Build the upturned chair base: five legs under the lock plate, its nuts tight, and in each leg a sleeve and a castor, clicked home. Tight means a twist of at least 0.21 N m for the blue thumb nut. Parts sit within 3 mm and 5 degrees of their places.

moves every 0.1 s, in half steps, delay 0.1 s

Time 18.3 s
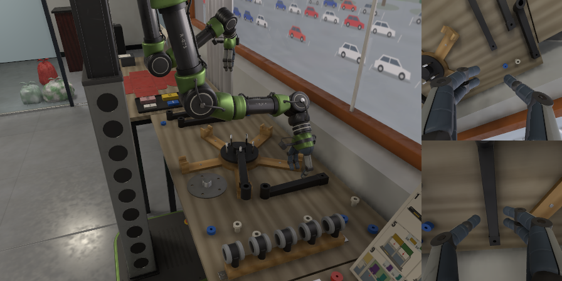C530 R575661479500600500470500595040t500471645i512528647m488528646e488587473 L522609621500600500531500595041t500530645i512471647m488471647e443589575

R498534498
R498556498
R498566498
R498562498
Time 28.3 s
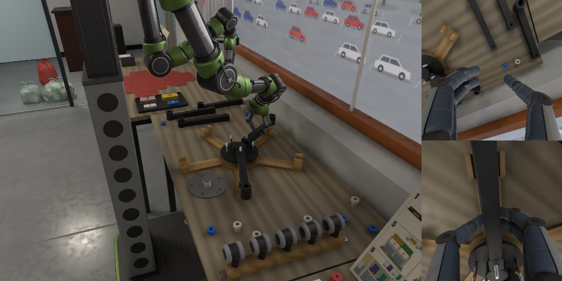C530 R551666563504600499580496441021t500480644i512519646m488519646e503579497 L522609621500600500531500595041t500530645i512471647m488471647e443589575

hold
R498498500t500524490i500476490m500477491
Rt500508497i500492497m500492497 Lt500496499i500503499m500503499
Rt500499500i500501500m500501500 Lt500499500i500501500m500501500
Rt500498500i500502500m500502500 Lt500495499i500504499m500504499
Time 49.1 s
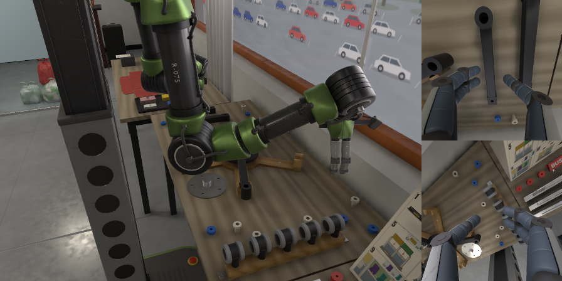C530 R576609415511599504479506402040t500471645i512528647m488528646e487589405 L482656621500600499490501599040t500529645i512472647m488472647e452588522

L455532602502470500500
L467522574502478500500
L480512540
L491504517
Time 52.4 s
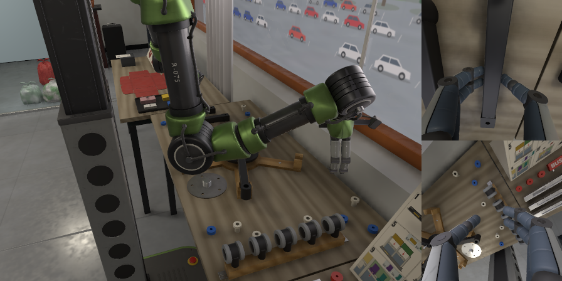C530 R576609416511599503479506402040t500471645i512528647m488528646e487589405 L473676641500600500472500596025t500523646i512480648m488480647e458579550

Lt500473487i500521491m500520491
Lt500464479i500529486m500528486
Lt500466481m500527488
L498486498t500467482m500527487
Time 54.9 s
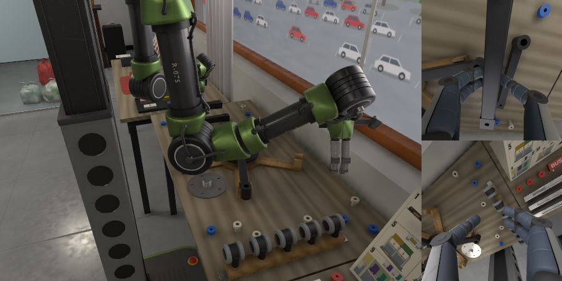C530 R576609415511599503479506402040t500471645i512528647m488528646e487589405 L482648594493600502466496594021t500520644i512481646m488481646e444588505

L522486350499496506500
L520490347
L514494348496500501500
L510496348496502497500
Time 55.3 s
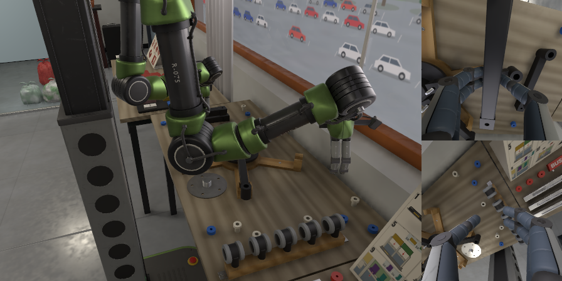C530 R576609415511599503479506402040t500471645i512528647m488528646e487589405 L487645568489599502463494593021t500520643i512481646m488481646e431586498

L504498351495504493500
L499498354495506491500
L494500364494508489500
L492502374494508489500
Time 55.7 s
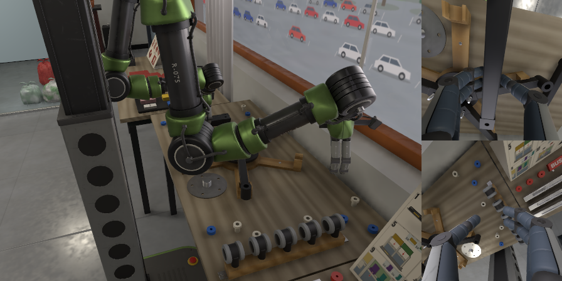C530 R576609415511599503479506402040t500471645i512528647m488528646e487589405 L489644542492600501465496594021t500520643i512481646m488481646e416583502

L492510390494508489500
L493518408495506491500
L497530439
L497534467496502497500t500469484i500530485m500528486
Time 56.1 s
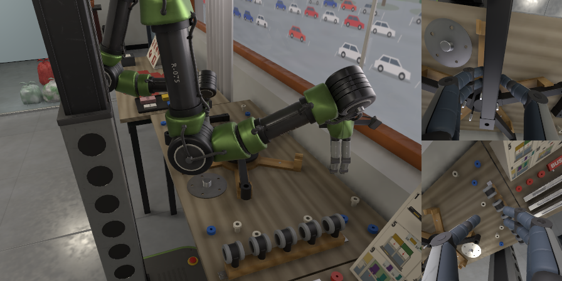C530 R576609415511599503479506402040t500471645i512528647m488528646e487589405 L488645522499600500470500595021t500520643i512481646m488481646e409580515

L498528488
hold
hold
hold
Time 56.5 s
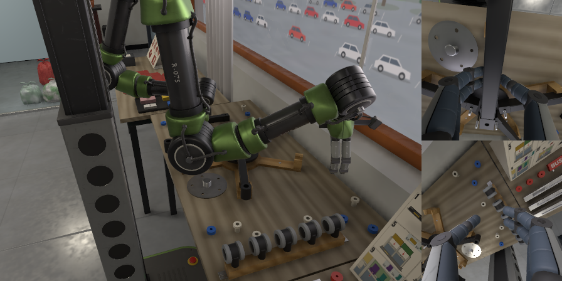C530 R576609415511599503479506402040t500471645i512528647m488528646e487589405 L488650518500600498470502595021t500520644i512481646m488481646e409580518

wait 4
L500500500
hold
hold
L498498500
hold
hold
L498500502496500499500
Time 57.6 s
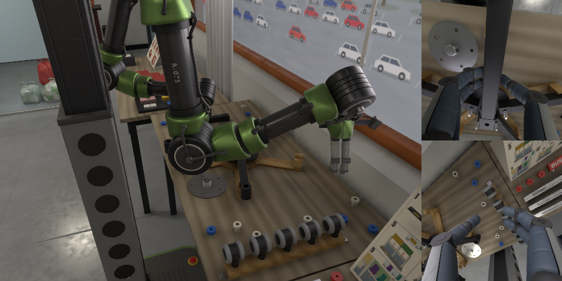C530 R576609415511599503479506402040t500471645i512528647m488528646e487589405 L488651518500600498470502595021t500520644i512481646m488481646e410580518

L498504502494500497500
L498510502
L498516502
L498520500498500500500
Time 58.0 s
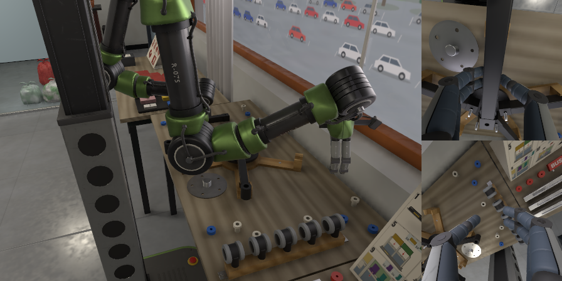C530 R576609415511599503479506402040t500471645i512528647m488528646e487589405 L488652518501600496470504595021t500520644i512481646m488481646e409580517

L498520500
L498512500
hold
hold
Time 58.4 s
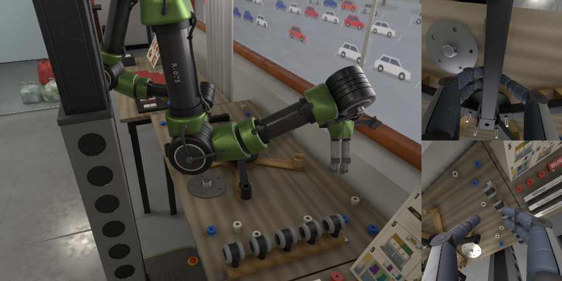C530 R576609415511599503479506402040t500471645i512528647m488528646e487589405 L488655519501600495470505595021t500520644i512481646m488481646e409580516

hold
L498502500
L498506500
L498518500
L498528500
L498536500
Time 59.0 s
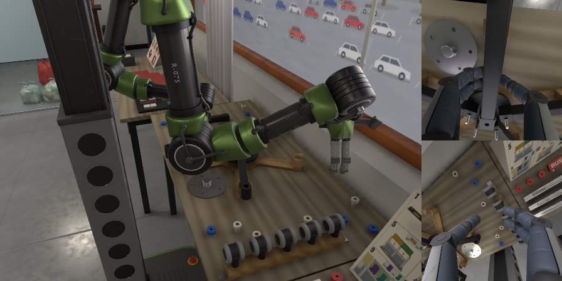C530 R576609415511599503479506402040t500471645i512528647m488528646e487589405 L488657519501600495470505595021t500520644i512481646m488481646e409580516

L498540500
L498540500
L498538500
L498526500t500469485m500529486
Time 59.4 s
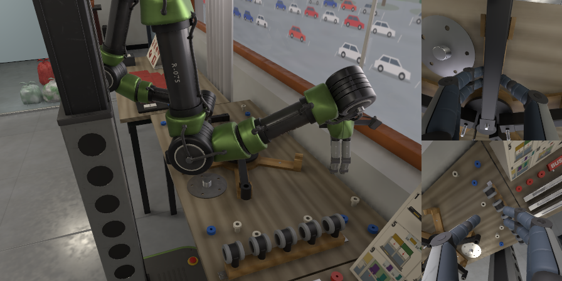C530 R576609415511599503479506402040t500471645i512528647m488528646e487589405 L488664519501600495470505595021t500520644i512481646m488482646e411581516

hold
hold
hold
L498502500t500476490i500523490m500522490
Lt500492497i500508497m500508497
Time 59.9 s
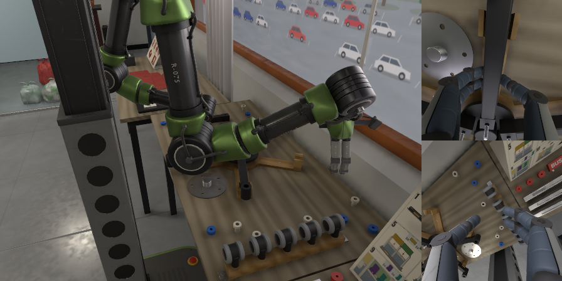C530 R576609415511599504479506402040t500471645i512528647m488528646e487589405 L488667518501600495470505595022t500520644i512481646m488481646e412581516

Lt500501500i500499500m500499500
Lt500502500i500498500m500498500
Lt500503500i500497500m500497500
Lt500504500i500496500m500497500
Lt500507501i500493500m500493500
Lt500505501m500494500
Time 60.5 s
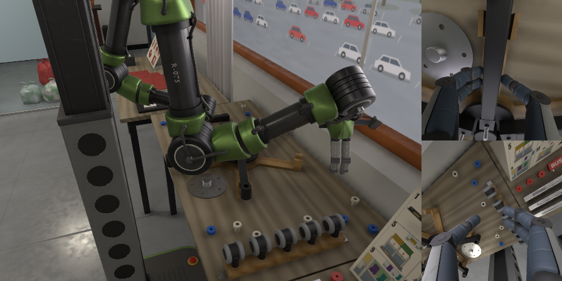C530 R576609415511599503479506402040t500471645i512528647m488528646e487589405 L488667519501600495470505595030t500525644i512477647m488477646e412582516

Lt500503501
hold
L498496500
L498478500
L498456502
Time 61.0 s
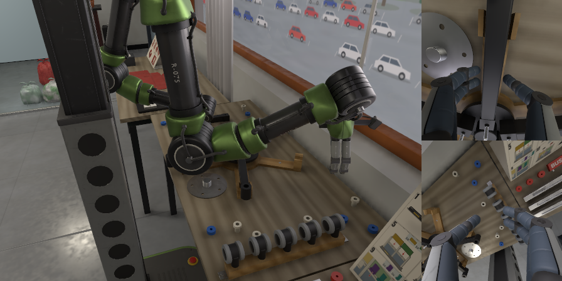C530 R576609415511599503479506402040t500471645i512528647m488528646e487589405 L488667518501600495470505595040t500529645i512472647m488472646e412582516

L500438516
L505432535
L510442566502498502500
L517458593501498504500
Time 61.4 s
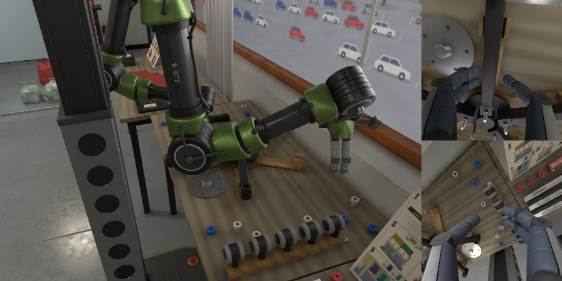C530 R576609415511599503479506402040t500471645i512528647m488528646e487589405 L488658521501600495470505595040t500529645i512472647m488472646e409580514

L519472620503498505500
L521480634503498505500
L519486648
L519490657504498503500
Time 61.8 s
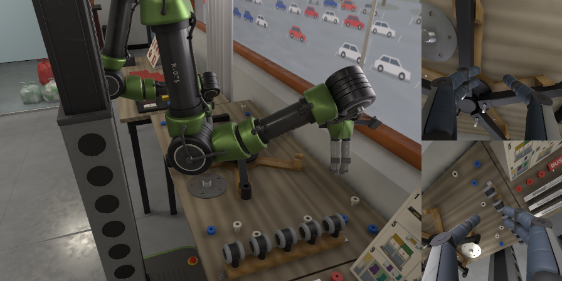C530 R576609415511599504479506402040t500471645i512528647m488528646e487589405 L491652539499600495469504595040t500529645i512472647m488472646e416583501

L517494662
L514498664
L512500666502502498500
L510504665
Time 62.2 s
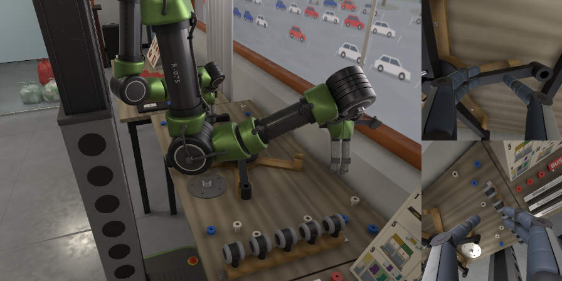C530 R576609415511599504479506402040t500471645i512528647m488528646e487589405 L494651566497600495468504595040t500529645i512472647m488472646e433587499

L504512664505504497500
L497522659507506497500
L486536652507508497500
L478546638507510497500
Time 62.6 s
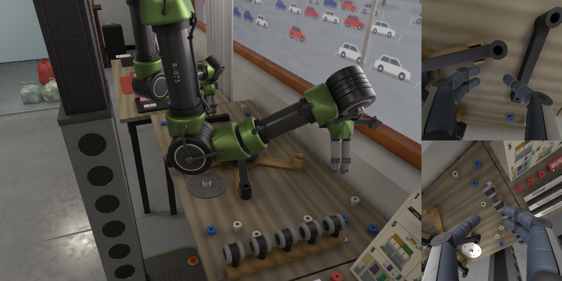C530 R576609415511599504479506402040t500471645i512528647m488528646e487589405 L495653595499600496470503595040t500529645i512472647m488472646e449589512

L476544610507508497500
L478536578506506499500
L488522541504504499500
hold
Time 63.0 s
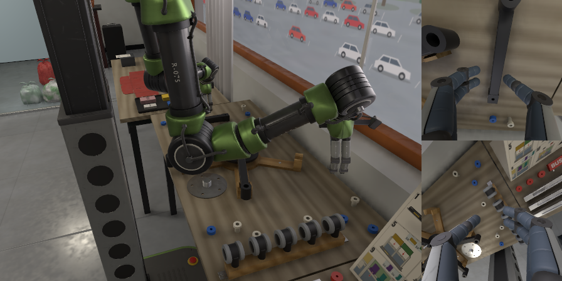C530 R576609416511599503479506402040t500471645i512528647m488528646e487589405 L491660616500600499475501597040t500529645i512472647m488472646e455587524

L498502502
hold
hold
hold
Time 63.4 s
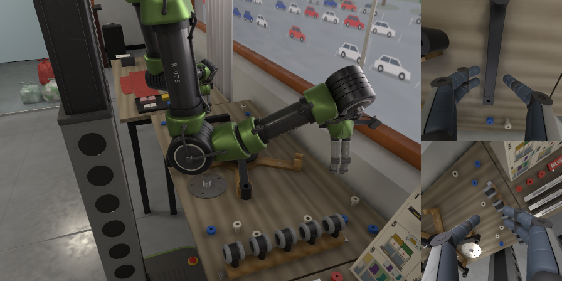C530 R576609415511599503479506402040t500471645i512528647m488528646e487589405 L490661618500600500476500597040t500529645i512472647m488472646e456587526

L500516500t500499500i500502500m500501500
L502534500500502500500t500495499i500505499m500504499
L502556500t500500501i500501500m500501500
L500568500
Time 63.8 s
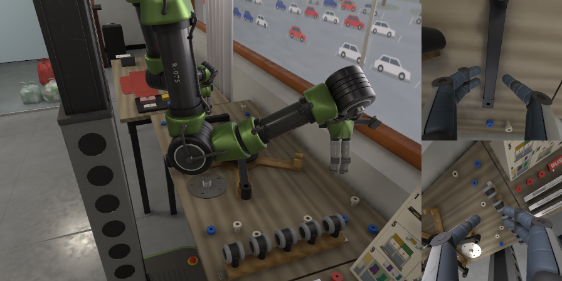C530 R576609415511599503479506402040t500471645i512528647m488528646e487589405 L491665618500600500476500597035t500526645i512474646m488474646e456587526

L498564500
L498550500t500501500
L500528500i500499500
L498514498
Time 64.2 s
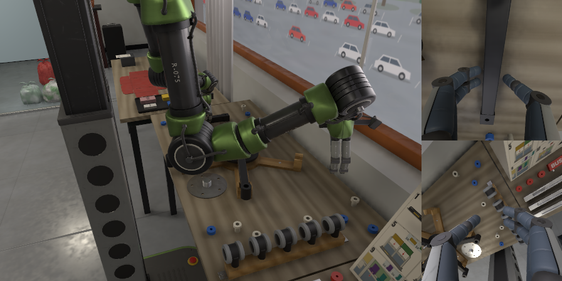C530 R576609416511599503479506402040t500471645i512528647m488528646e487589405 L491676618500600500477500597038t500528646i512473647m488473646e458586530

hold
hold
hold
Lt500495500i500505500m500504500
hold
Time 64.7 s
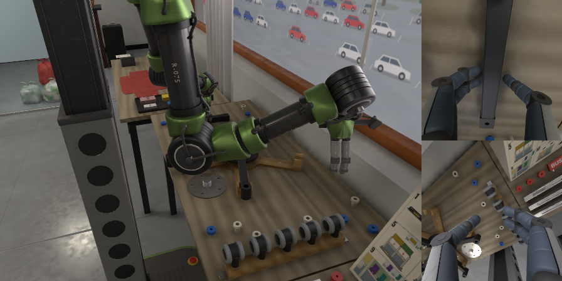C530 R576609415511599503479506402040t500471645i512528647m488528646e487589405 L491677618500600500477500597038t500528646i512473647m488473646e458586531

Lt500495500i500505500m500504500
Lt500495500i500505500m500504500
Lt500495500i500505500m500504500
Lt500495500i500505500m500504500
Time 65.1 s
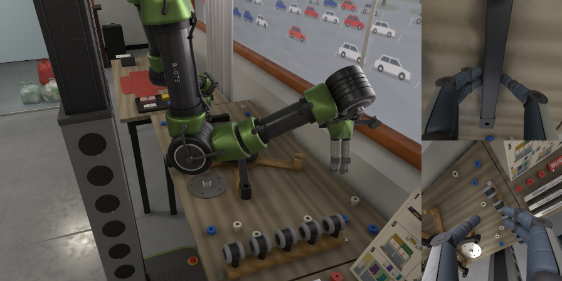C530 R576609416511599503479506402040t500471645i512528647m488528646e487589405 L491677618500600500477500597027t500522646i512478647m488478646e458586531

Lt500499499i500501499m500501500
Lt500486494i500511496m500510497
Lt500473486i500522491m500521492
Lt500465479i500529486m500528487
L498492500t500467481i500529487
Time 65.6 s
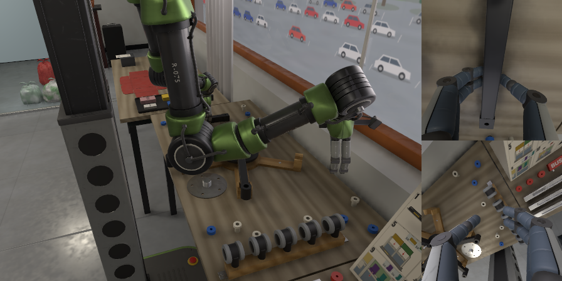C530 R576609416511599503479506402040t500471645i512528647m488528646e487589405 L491677618500600500477500597022t500519644i512480646m488480646e458586531

L498480498t500468482m500528487
L498464498t500469483
L500448498
L500442498
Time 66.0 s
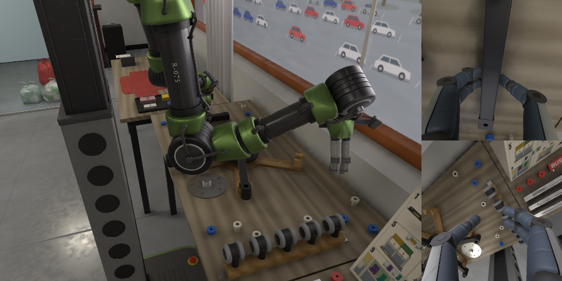C530 R576609416511599503479506402040t500471645i512528647m488528646e487589405 L491674618500600500477500597021t500518643i512480646m488479646e458586530

L500448500
L498462500
hold
hold
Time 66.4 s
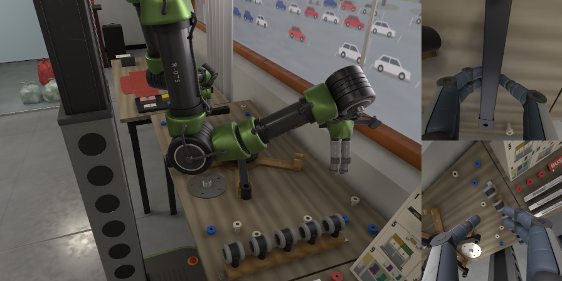C530 R576609415511599503479506402040t500471645i512528647m488528646e487589405 L491666618500600500477500597021t500518643i512480646m488480646e456587527

hold
hold
L505480491500494500500
L515462480498484500500
L530434460494470497500
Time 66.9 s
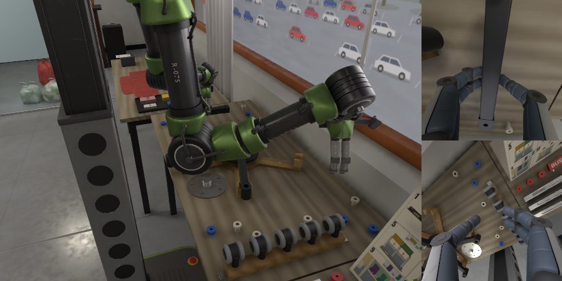C530 R576609416511599503479506402040t500471645i512528647m488528646e487589405 L491665618500600500476500597021t500518643i512480646m488480646e456587527

L545414442493456495500
L557408426491446493500
L565414415491438491500
L568432411490434486500
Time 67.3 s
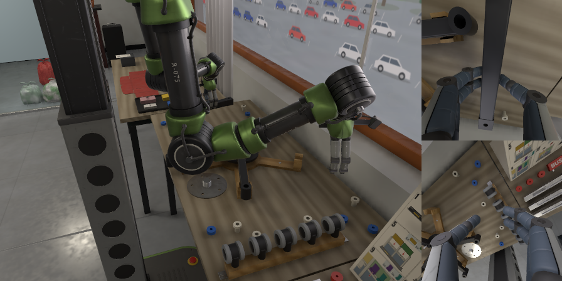C530 R576609416511599503479506402040t500471645i512528647m488528646e487589405 L498652609503600497455504589021t500518643i512480646m488480646e456587524

L570450411491432480500t500470484i500530486m500529486
L572468412491434478500
L572482412491434476500
L572494410492434475500
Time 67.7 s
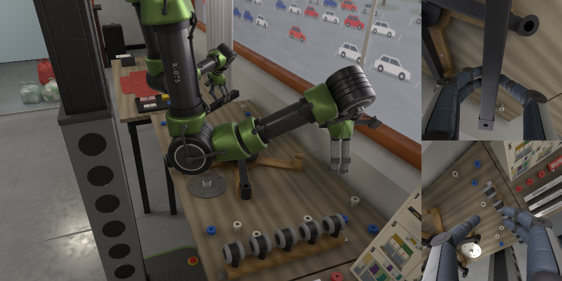C530 R576609415511599503479506402040t500471645i512528647m488528646e487589405 L511643594515599496425514564021t500518643i512480646m488480646e457588521

L572502410490434474500
L572508408488436474500
L573512406488436474500
L573514404485436476500
